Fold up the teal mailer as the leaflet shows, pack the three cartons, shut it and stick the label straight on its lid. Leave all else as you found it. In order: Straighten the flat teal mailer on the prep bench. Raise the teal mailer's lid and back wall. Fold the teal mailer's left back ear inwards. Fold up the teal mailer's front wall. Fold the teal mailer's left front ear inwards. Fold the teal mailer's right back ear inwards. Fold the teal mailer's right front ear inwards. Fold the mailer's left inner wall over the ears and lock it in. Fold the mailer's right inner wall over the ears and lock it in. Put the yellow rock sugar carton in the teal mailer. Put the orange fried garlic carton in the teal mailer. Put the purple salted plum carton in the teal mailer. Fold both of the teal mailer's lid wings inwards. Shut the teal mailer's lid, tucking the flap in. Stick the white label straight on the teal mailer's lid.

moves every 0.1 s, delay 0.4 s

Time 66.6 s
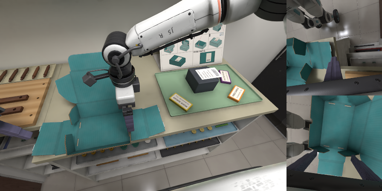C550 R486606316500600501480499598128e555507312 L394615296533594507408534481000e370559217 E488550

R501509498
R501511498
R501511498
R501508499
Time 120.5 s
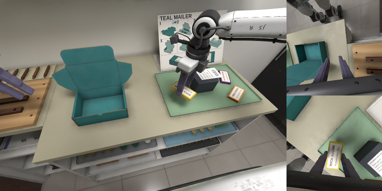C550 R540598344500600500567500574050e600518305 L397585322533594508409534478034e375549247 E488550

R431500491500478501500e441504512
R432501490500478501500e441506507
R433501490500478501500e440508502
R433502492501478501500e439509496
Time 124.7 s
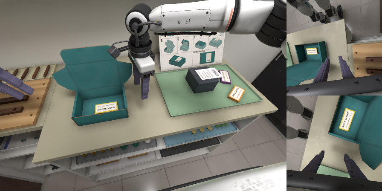C550 R505598341499600500460499592074e578520314 L397585322533594508409534478034e375549247 E488550

R566500510500494499500
R566501509499493499500
R565501510499493499500
R564501510500493499500
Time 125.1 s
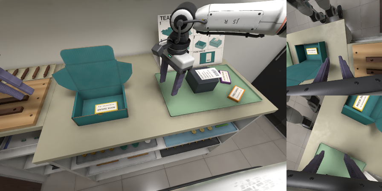C550 R534598346500600500450499587074e601521305 L397585322533594508409534478034e375549247 E488550

R563500509500493499500e524504476
R562501509500494500500e520503478
R562501509500494500500e516505482
R562501509500493499500e512504485
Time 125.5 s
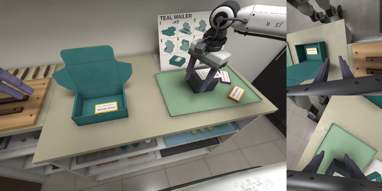C550 R563598350500600500441500581074e616525294 L397585322533594508409534478034e375549247 E488550

R561501509500493499500
R559501509500494499500
R556502508501494499500
R543501507501495499500
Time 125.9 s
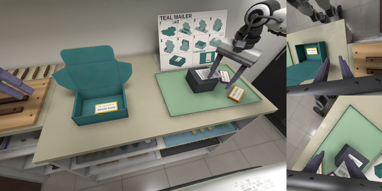C550 R591599355499600500434500575074e623527286 L397585322533594508409534478034e375549247 E488550

R528500505500497499500
R514500503
hold
hold
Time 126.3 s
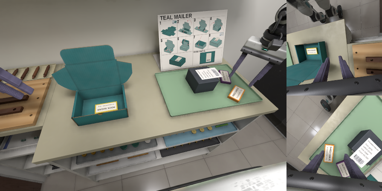C550 R616599358499600500427499569074e625528284 L397585322533594508409534478034e375549247 E488550

hold
hold
R500505500
R499512499
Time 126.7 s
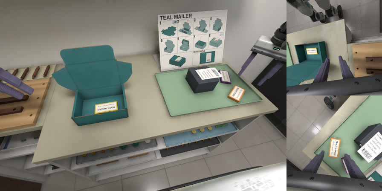C550 R621599359500600500426500567074e624528285 L397585322533594508409534478034e375549247 E488550

R499523499
R499532498
R498538499
R498539499e497507503
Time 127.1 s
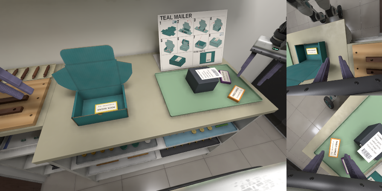C550 R621600359500600500426500567074e625529284 L397585322533594508409534478034e375549247 E488550

R499532499
R500522499
R500512500
hold
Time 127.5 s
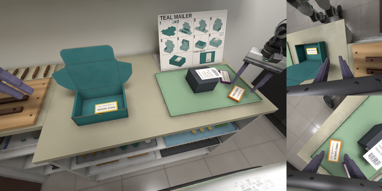C550 R620615359500600499426500567074e624533286 L397585322533594508409534478034e375549247 E488550

hold
R500499500500500500475
hold
hold
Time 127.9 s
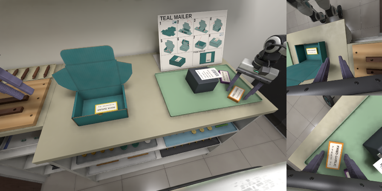C550 R620624358500600500426500567074e623535287 L397585322533594508409534478034e375549247 E488550

hold
hold
hold
R500492500
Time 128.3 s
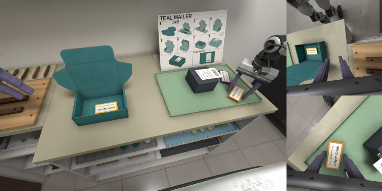C550 R620624358500600500426500567051e623535287 L397585322533594508409534478034e375549247 E488550

R500482500
R500466500
R499454500
R494451499500501500500
R485457497500502500500
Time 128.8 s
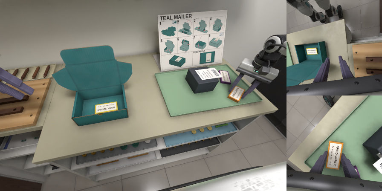C550 R620621358500600500426500567050e624534286 L397585322533594508409534478034e375549247 E488550

R465474495500503500500
R445491493500505500500e497494504
R435499491499507500500e493493509
R432501490499507500500e490495513
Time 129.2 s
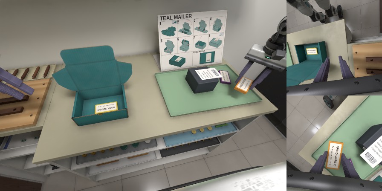C550 R618602358500600500427500568050e625529283 L397585322533594508409534478034e375549247 E488550

R432501491500507501500e486496518
R433501491500507501500e483495520
R432501491500507501500e478492523
R432501491500507501500
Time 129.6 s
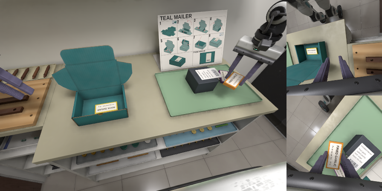C550 R595598355501600500433500574050e623527286 L397585322533594508409534478034e375549247 E488550

R433500491500507501500
R433500490499508501500
R433500490500508501500
R433500491500507501500e456492525
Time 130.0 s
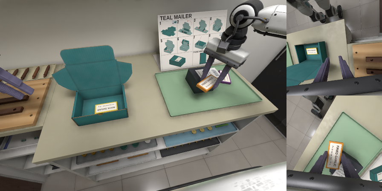C550 R565598350501600500441500580050e613523296 L397585322533594508408534478034e375549247 E488550

R433500491500507501500
R433500491500507500500
R433500490500507501500
R433499489500507501500
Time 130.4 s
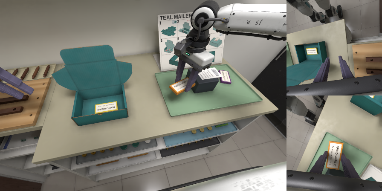C550 R535598346501600500450500587050e596521308 L397585322533594508408534478034e375549247 E488550

R434500488501507501500
R434500489501507501500
R435501491500507501500
R436503492500507500500e437505492
